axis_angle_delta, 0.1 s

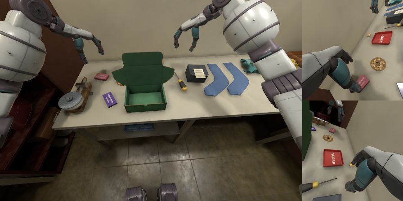R 852 -266 195, -2 1 -100, 57 82 0, 73, tips 22 12 153, 30 105 155, 6 105 154. L 809 283 185, 0 0 -100, -80 60 0, 96, tips 22 -3 155, 30 -118 156, 6 -121 155. Base. Camera 230 -6 506, 58 -5 -81, -9 -100 0

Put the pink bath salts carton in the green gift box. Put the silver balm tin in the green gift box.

right position: 3.3 3.1 -2.3; rotation: -0.01 -0.10 1.00 5.0; gripper: 6.7; thumb: 0.0 0.3 0.0; index: 0.0 -0.3 0.0; middle: 0.0 -0.4 0.0
left position: 0.2 0.3 -0.9; rotation: -0.03 0.00 -1.00 9.3; gripper: 10.9; thumb: 0.0 0.9 -0.2; index: 0.0 -0.6 -0.1; middle: 0.0 -0.2 0.0
base: 0.0 0.0 0.0
